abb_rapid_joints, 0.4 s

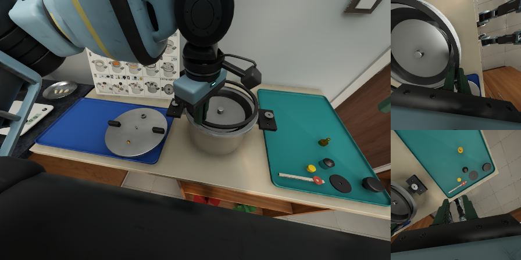R joints 147 61 -88 113 -64 110 78, 396 -304 269, 1 0 -100, -35 -94 0, 32. L joints 130 21 -84 108 107 -96 -29, 402 40 174, 0 1 -100, -88 47 1, 8. Torso joints 423. Base. Camera 178 13 423, 59 11 -80, 18 -98 0
T_ROB_R: MoveAbsJ [146.9,60.6,-88.3,112.8,-63.5,110.3,77.9], vmax, fine, tool0;
T_ROB_R: g_MoveTo 31.6;
T_ROB_L: MoveAbsJ [130.0,21.0,-84.5,108.5,107.1,-96.0,-29.3], vmax, fine, tool0;
T_ROB_L: g_MoveTo 8.2;
Set_torso [423.2];
Set_base [0.0,0.0,0.0];

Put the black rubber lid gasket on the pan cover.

T_ROB_L: MoveAbsJ [129.5,20.4,-83.9,108.4,106.7,-96.6,-29.7], vmax, fine, tool0;
T_ROB_L: g_MoveTo 0.1;
Set_base [-0.1,0.3,0.0];
